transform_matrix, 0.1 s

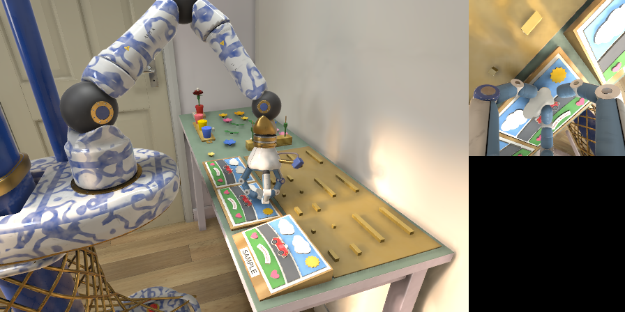R 436 -66 22, -11 -20 -97, -95 -26 16, 31, tips 0 -24 132, 21 12 132, -20 11 132. Base. Camera 191 -660 470, 25 86 -44, 96 -29 -3
matrix: 0.285 -0.953 -0.105 0.436 -0.945 -0.261 -0.197 -0.066 0.160 0.156 -0.975 0.022; gripper: 0.031; thumb: 0.000 -0.024 0.132; index: 0.021 0.012 0.132; middle: -0.020 0.011 0.132
base: 0.000 0.000 0.000

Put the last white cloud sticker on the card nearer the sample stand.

matrix: 0.289 -0.952 -0.103 0.437 -0.945 -0.267 -0.190 -0.066 0.153 0.152 -0.976 0.022; index: 0.022 0.012 0.132; middle: -0.019 0.011 0.132
